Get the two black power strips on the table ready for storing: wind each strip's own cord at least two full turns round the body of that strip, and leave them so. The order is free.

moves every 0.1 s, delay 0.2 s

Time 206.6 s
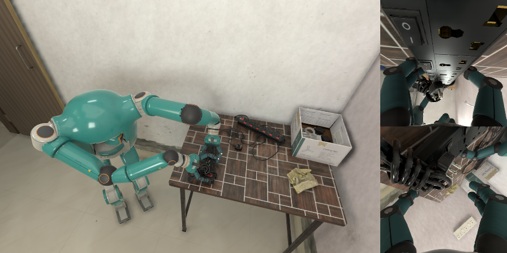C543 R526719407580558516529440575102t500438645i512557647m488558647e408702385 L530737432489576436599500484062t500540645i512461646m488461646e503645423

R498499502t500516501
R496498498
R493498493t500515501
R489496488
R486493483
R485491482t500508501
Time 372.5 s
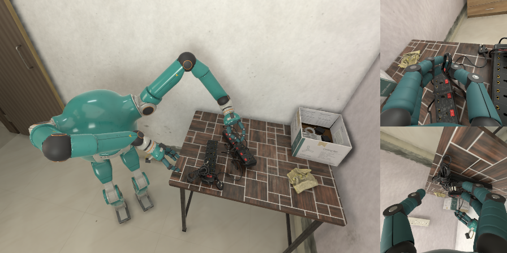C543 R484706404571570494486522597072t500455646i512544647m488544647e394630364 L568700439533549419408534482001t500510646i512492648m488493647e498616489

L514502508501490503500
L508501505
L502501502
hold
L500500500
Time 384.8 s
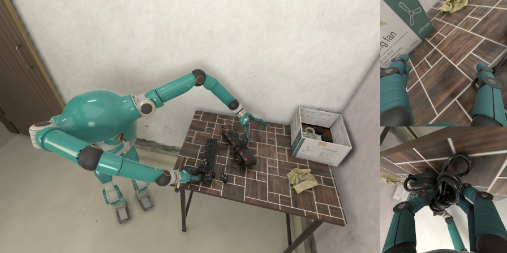C543 R508732405563561549425529560024t500477645i512522646m488513646e410655373 L607728480566556450425542449126t500575646i512426646m488426646e513646505

L492487509
L494489507
L495490506e494492504
hold
hold
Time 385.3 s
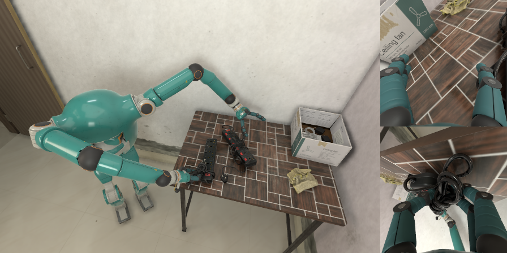C543 R508732405563561549425530560024t500477645i512522646m488513646e410655373 L602721486566556450425542449126t500575646i512426646m488426646e509638506

hold
L501500500
Rm500492497
R500502502t500503499i500498499m500502499
R500500502t500487501i500513501m500520501
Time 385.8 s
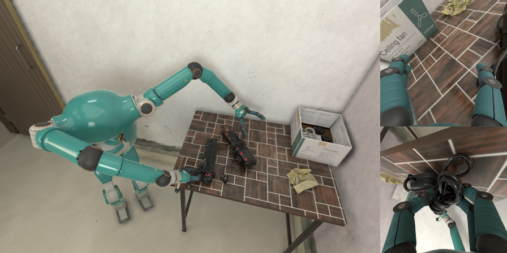C543 R508732405563561549425530560024t500477645i512522646m488513646e410655373 L601720486565556449425542449126t500575646i512426646m488426646e508637507

R501498502t500476501i500524500m500532500
R501497501t500474501i500524499m500532500
R501497500t500478500i500516499m500523499
Rt500484499m500510500
R500499499t500489499i500502500m500503500
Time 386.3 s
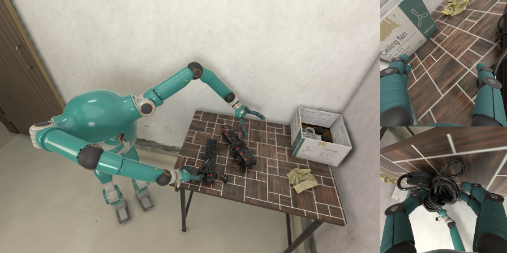C543 R508731406562561549425529559070t500456646i512544647m488542647e410654373 L602720487565556449425542449126t500575646i512426646m488426646e508637507

hold
Rt500498500m500499500
R500499500t500504500
R498494499t500507501
R495488497t500507501
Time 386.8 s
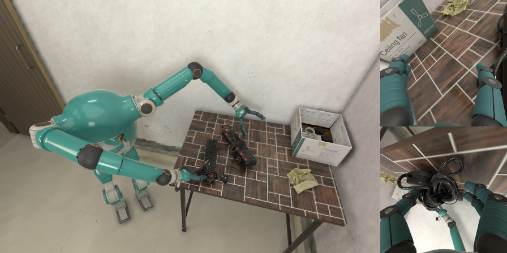C543 R508731406562561549425529559088t500443645i512548646m488548647e410654373 L602720486565556449425542449126t500575646i512426646m488426646e508637507

R493484496
R492482496 Lt500501499
R490479494501501500500
R488478493502503500500
R486477492503507501500 L499495499t500501500
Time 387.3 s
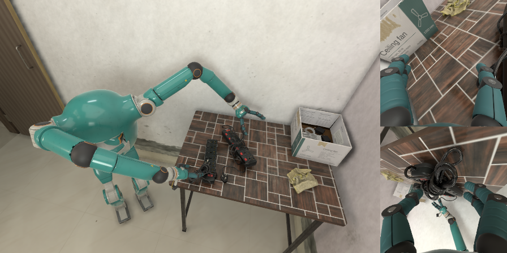C543 R505723404562561549425529560080t500450646i512548646m488548647e407647371 L602720486565556449425542449126t500575645i512426646m488426646e508637507

R485477492505511502500 L498490498
R487479493506512502500 L497486498
R489483494506513502500 L496485496
R490486495506514502500 L496483495
R491488496506514502500 L494483494t500499500
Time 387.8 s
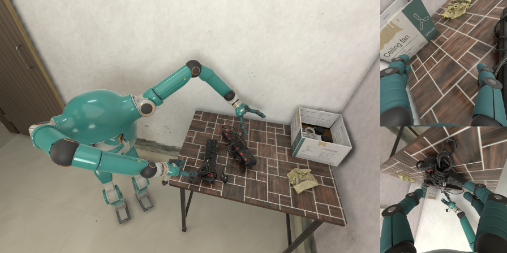C543 R498711400569559542437522574080t500451646i512548646m488548647e397636364 L601715486565556450425542449126t500576645i512426646m488426646e506634507

R491490496506514502500 L491481492498502501500
R492492496506513502500 L489481490496504501500
R494493496506513501500 L489483489494505502500
R494494497506513501500 L488485488494506502500
R494496498506511502500 L487487488494506502500
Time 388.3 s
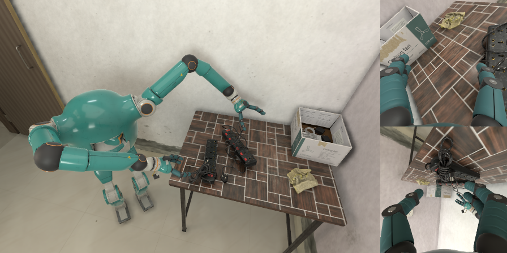C543 R493705397577557529458511590080t500451646i512548646m488548647e389633357 L596705481563555445422539450126t500575645i512426646m488426646e501627507

R496496498505510502500 L487490488494506502500
R497498498504509501500 L489492489495505502500
R497499499503507501500 L491494491496504501500
R498500499502504500500e498508495 L494497494
hold
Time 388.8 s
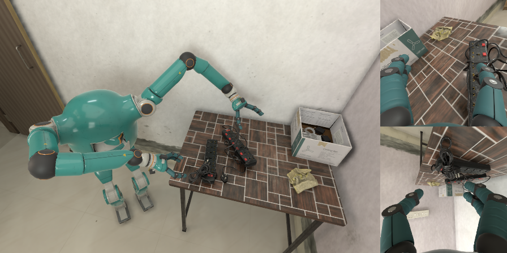C543 R491703396580557519477501597080t500451646i512548646m488548647e385637352 L589699475555551434416531455126t500575645i512426646m488426646e499623506

R500500500500500500500
hold
hold
L501496500499501500500
L502491500498501499500
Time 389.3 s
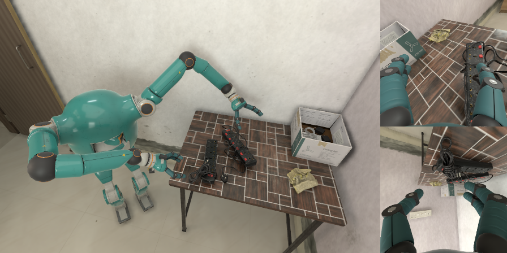C543 R490703396581556517479500598080t500451646i512548646m488548647e384639351 L588699474554550432416530455126t500575645i512426646m488426646e498622506

L503488500497500499500
L504485499496501499500
L505483498495501498500
L505483498495501498500
L506482498495501498500
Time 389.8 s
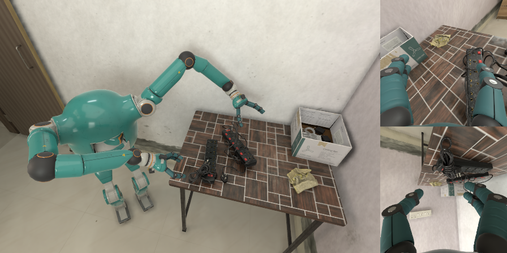C543 R490703396581556517479500598080t500451646i512548646m488548647e384639351 L590692473553546429415529455126t500575645i512426646m488426646e498622506

L507481497494501498500
L509481497494501498500
L509482496494501498500
L509484496494500498500
L509486496495500498500
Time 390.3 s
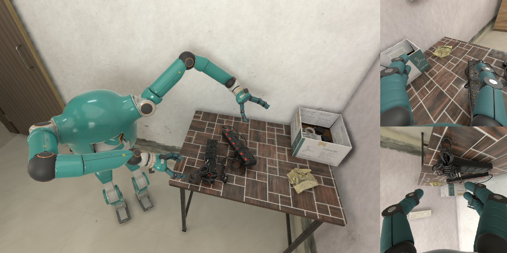C543 R490703396581556517479500598080t500451646i512548646m488548647e384639351 L594682472554536424416527454126t500575645i512426646m488426646e498623507

L508488496496500499500e503505504
L507491497496500499500
L504495499
hold
L500499499
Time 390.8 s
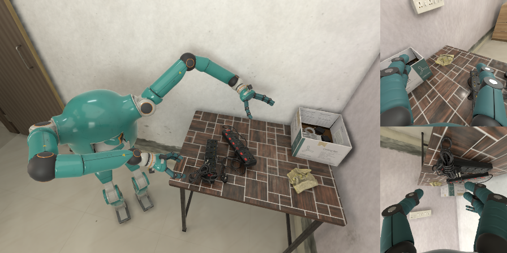C543 R490703396581556517479500598080t500451646i512548646m488548647e384639351 L598675470554528421416525452126t500575645i512426646m488426646e499625508

hold
R499499500
R492495498500502500500
R484491496500505500500
R479488495500506500500
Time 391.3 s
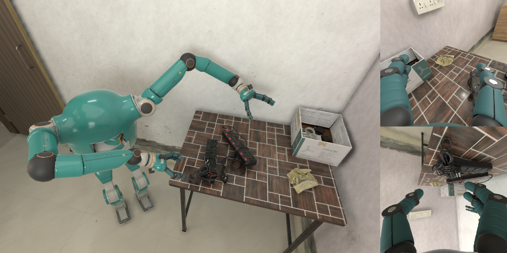C543 R490703396581556517480500598080t500451646i512548646m488548647e384639351 L598675469554528421416525452126t500575645i512426646m488426646e499625508

R476486495500507500500
R474484494500507500500
R474484494500507500500
R475485494500507500500
R476486495500507500500
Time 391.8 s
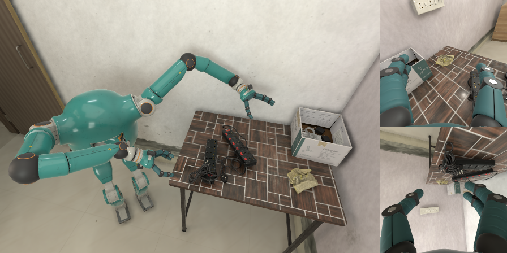C543 R477695393582556507492500600080t500451646i512548646m488548647e375635347 L598675469554528421416525452126t500575645i512426646m488426646e499625508

R478487495500506501500
R481489496500505501500
R489494498500503500500
hold
hold
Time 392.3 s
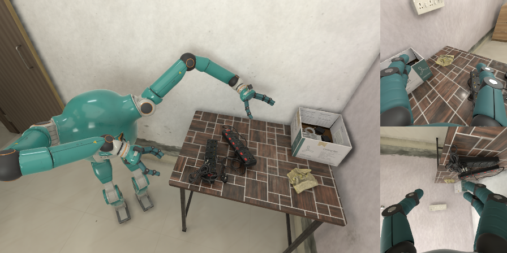C543 R465688390582557498503500600080t500451646i512548646m488548647e364629346 L598675469554528421416525452126t500575645i512426646m488426646e499625508

hold
R500500500
hold
hold
hold
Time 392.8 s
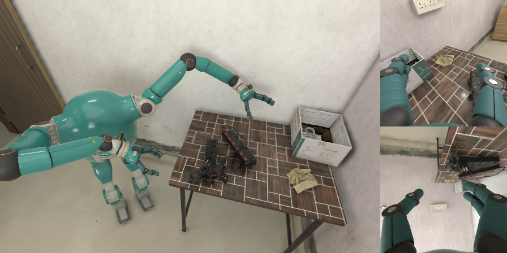C543 R465688390582556497503500600080t500451646i512548646m488548647e364629345 L598675469554528421416525452126t500575645i512426646m488426646e499625508

hold
hold
hold
hold
hold
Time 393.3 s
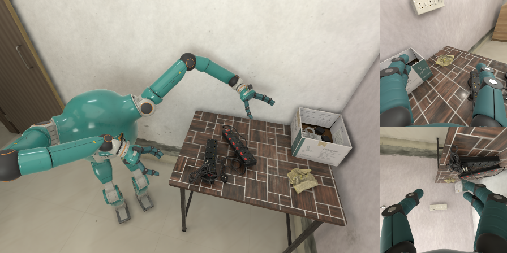C543 R465688390582556497503500600080t500451646i512548646m488548647e364629345 L598675469554528421416525452126t500575645i512426646m488426646e499625508

done
